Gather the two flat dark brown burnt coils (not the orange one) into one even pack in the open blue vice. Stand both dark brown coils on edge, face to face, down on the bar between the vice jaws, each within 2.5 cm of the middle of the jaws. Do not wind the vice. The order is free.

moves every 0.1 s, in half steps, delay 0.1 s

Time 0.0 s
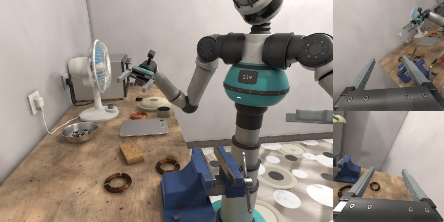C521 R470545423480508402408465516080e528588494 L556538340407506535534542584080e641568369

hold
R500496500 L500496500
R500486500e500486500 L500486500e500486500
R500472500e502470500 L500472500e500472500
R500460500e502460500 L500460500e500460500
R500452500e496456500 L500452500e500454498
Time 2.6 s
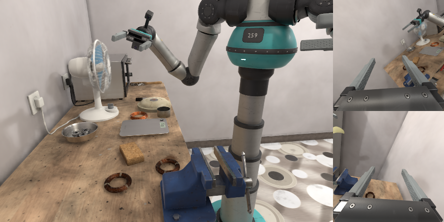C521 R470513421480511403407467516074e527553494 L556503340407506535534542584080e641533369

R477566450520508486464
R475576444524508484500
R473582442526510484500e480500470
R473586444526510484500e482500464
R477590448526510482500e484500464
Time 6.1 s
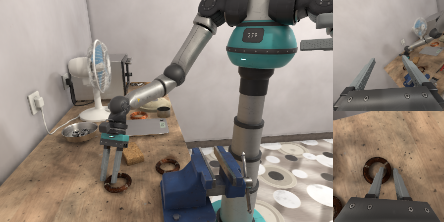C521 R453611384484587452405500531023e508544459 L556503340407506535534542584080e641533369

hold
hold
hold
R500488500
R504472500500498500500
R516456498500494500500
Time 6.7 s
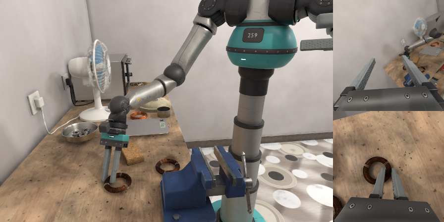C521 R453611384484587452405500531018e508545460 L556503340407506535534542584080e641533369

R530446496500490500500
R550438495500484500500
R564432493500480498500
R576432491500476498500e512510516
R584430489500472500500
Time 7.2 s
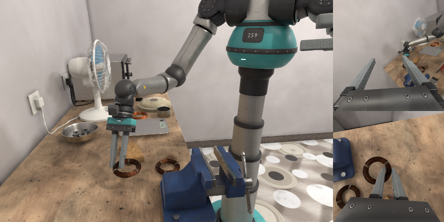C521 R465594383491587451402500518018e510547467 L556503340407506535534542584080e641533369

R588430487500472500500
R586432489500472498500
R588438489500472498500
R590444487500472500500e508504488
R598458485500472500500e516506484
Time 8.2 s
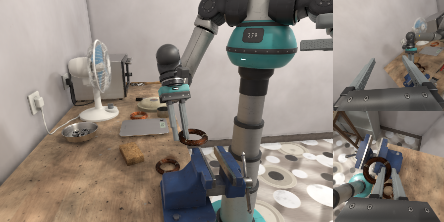C521 R513572376514587452404500472018e516550464 L556503340407506535534542584080e641533369

R530500496500492500500e492496502
R510500500
hold
R500500500500500498500
hold
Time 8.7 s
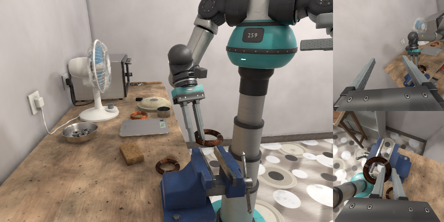C521 R521572375517587453406500465018e515549463 L556503340407506535534542584080e641533369

hold
R506518496
R512534494500498500500
R510534498
R502522500
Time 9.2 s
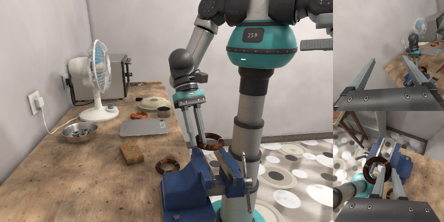C521 R522576375518587454407500464018e516550464 L556503340407506535534542584080e641533369

R498514500
R500510500
hold
hold
hold
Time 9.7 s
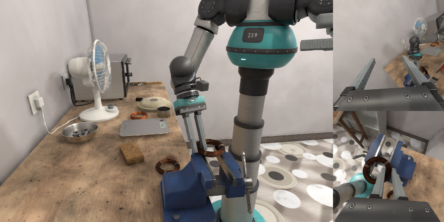C521 R523580375518587453407500464018e517551465 L556503340407506535534542584080e641533369

R498500500500500500516
hold
hold
hold
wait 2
R500490502
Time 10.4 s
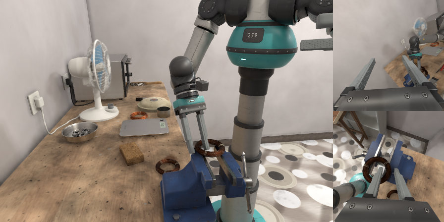C521 R522580375518587453407500464034e517551465 L556503340407506535534542584080e641533369

R496478506500502500500
R482472514500508500500
R470476526500512500500
R456490537500516500500
R445508545500522500500e499504548
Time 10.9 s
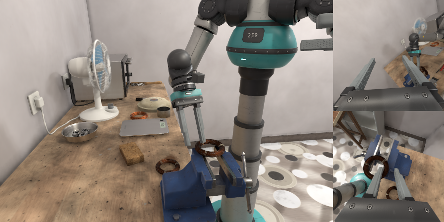C521 R518575379515587452405500470034e514550470 L556503340407506535534542584080e641533369

R439532549500526500500e511508558
R439554549500528500500
R441568547500528500500
R441574547500528500500
R445572545500528500500
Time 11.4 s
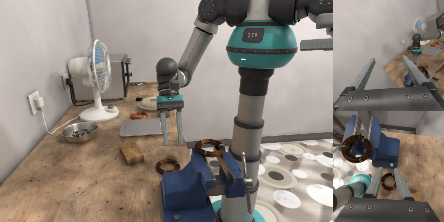C521 R503585390505587450400500491034e517551482 L556503340407506535534542584080e641533369

R451566541500526502500
R462554534500522502500
R470540524500516500500
R484522512
R494508504
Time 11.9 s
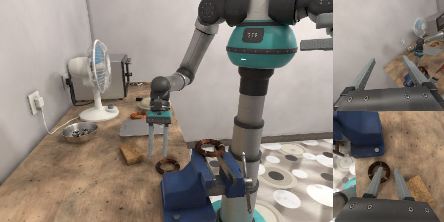C521 R491601400494586450401500513034e522552492 L556503340407506535534542584080e641533369

hold
hold
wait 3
R502498498
hold
hold
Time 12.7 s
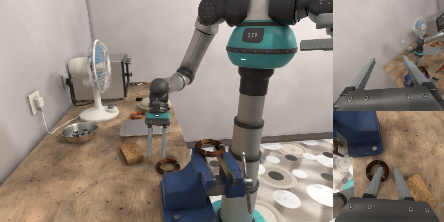C521 R491601400494587450401500513034e522552492 L556503340407506535534542584080e641533369

hold
R504522500
R510544500
R508544500
R502528500
R500518500
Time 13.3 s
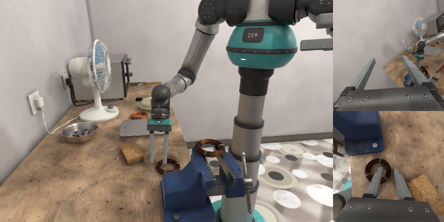C521 R492608400494586450401500513034e524552491 L556503340407506535534542584080e641533369

R500512500
R500508500
hold
R500500500500502500500
hold
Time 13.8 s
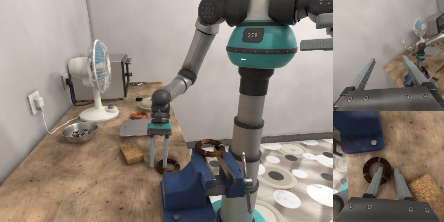C521 R492611400494587450401500513034e524553491 L556503340407506535534542584080e641533369

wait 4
R500500502
hold
hold
hold
R500500500500500500466
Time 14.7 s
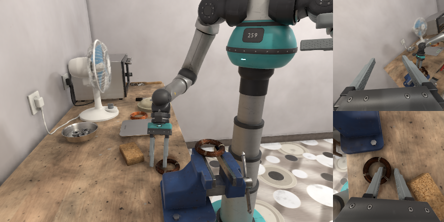C521 R492611401493586450401500514034e524553491 L556503340407506535534542584080e641533369

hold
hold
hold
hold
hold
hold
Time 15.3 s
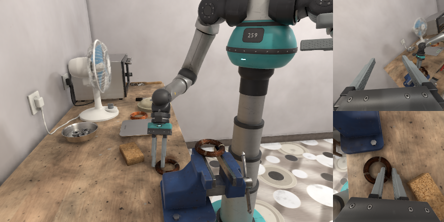C521 R492611401493586450401500514019e524553491 L556503340407506535534542584080e641533369

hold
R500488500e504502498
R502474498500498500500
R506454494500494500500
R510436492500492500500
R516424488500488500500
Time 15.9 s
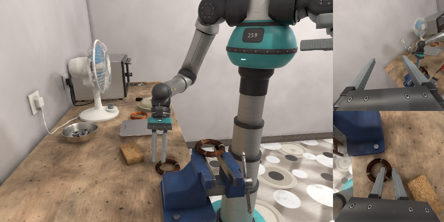C521 R494602400495586450401500511018e523552491 L556503340407506535534542584080e641533369

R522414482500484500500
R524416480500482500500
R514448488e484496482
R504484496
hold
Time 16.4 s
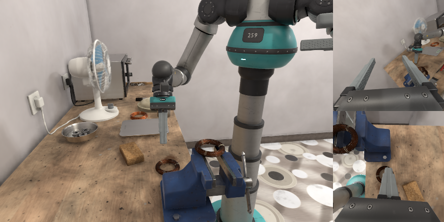C521 R498586396500586450400500500000e518551488 L556503340407506535534542584080e641533369

R500502500
R500494500500500500534
R500484502
R496480504500502500500
R492488504500504500500
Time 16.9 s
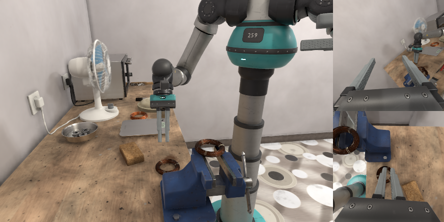C521 R498584396499586450400500500015e517551488 L556503340407506535534542584080e641533369

R488504506500506500500
R484526508500508500500
R484548512500508500500
R484568510500510500500
R486570508500510500500
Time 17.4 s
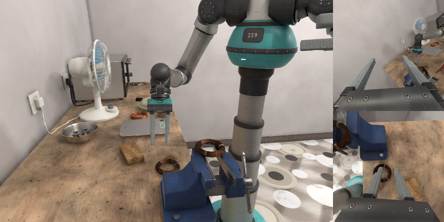C521 R493592399496587450400500508034e519551491 L556503340407506535534542584080e641533369

R490560506500508500500
R492540506500506500500
hold
R500504500
hold
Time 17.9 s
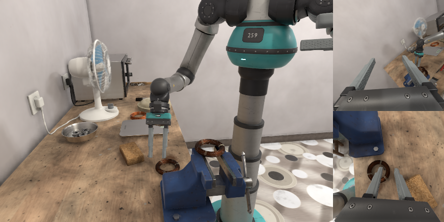C521 R492601400494587450401500512034e522552491 L556503340407506535534542584080e641533369

R500500500
R500510500
R500532502
R502544502e516506494
R502538500
R500526500
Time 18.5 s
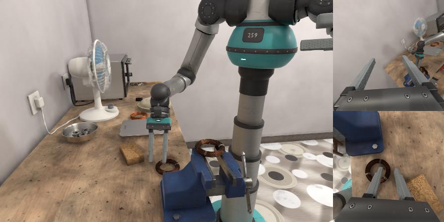C521 R492608400494587450401500512034e524553490 L556503340407506535534542584080e641533369

R500518500
R500510500
R500504500
hold
hold
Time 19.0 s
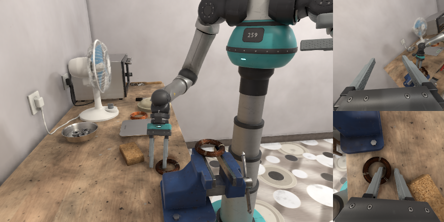C521 R492611400494587450401500512034e525553490 L556503340407506535534542584080e641533369

R500500500500500500466
hold
hold
hold
hold
hold
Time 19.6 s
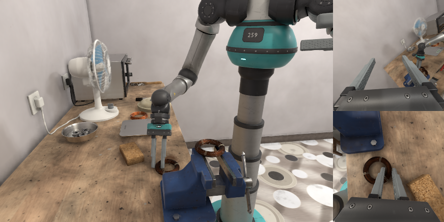C521 R492611400494587450401500512020e525553490 L556503340407506535534542584080e641533369

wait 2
R500488500
R500472498
R504452494500496500500
R510436490500492500500
R518422486500486500500
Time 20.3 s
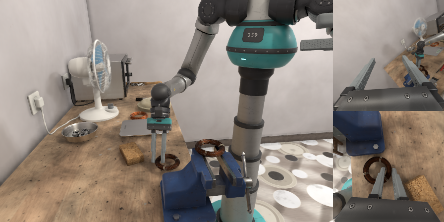C521 R493602399495587450400500509020e522552490 L556503340407506535534542584080e641533369

R524414482500482500500
R528406478500478498500e468492478
R530402476500478498500
R534408472500478500500
R540422467500476500500
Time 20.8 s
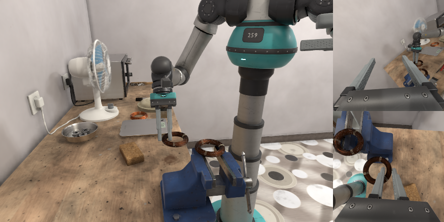C521 R501578393504587451400499491020e513549484 L556503340407506535534542584080e641533369

R553440459500476498500
R561460451500476498500e497500434
R567480443500478500500
R567494441498480500500
R557500451498484498500
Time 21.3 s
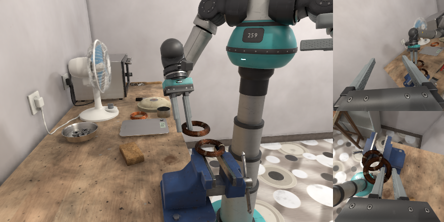C521 R517569380515587453405500470020e512548467 L556503340407506535534542584080e641533369

R542502465498488498500
R524500480500494500500
R508498494500498500500
hold
hold
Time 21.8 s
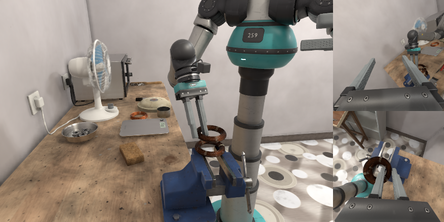C521 R522569375518587453406500465020e513548462 L556503340407506535534542584080e641533369

R500518500
R502534498
R500532500
R498520500e512506506
R498514500
